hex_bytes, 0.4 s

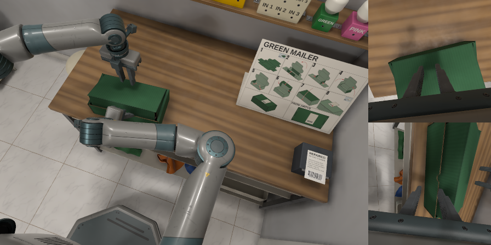R -175 847 376, 18 85 50, 29 -53 80, 46. L -182 796 535, 0 100 0, 94 0 -34, 33. Base. Camera 1659, 4 91 41, 100 -5 0

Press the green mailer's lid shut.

7078786167237F87F9A38770801926800800800BED800800800
